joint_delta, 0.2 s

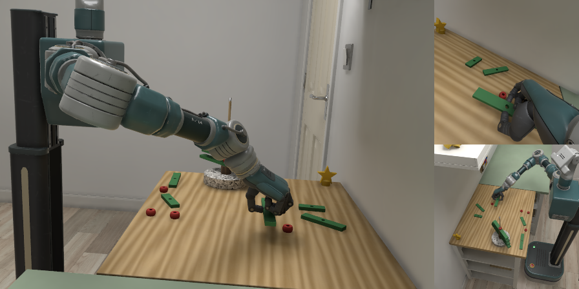R joints 88 64 -109 115 48 -41 76, 529 -171 44, -1 27 -96, 100 1 0, 10, tips 18 29 107, 18 64 108, 6 44 68, -10 40 61, -21 40 55. Torso joints 631. Base. Camera 451 -1143 409, -5 98 -21, 100 6 5

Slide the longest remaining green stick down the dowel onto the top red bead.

R527439517517524452520497t500501499i501496499m500500499r500501499l500500500 B500500500
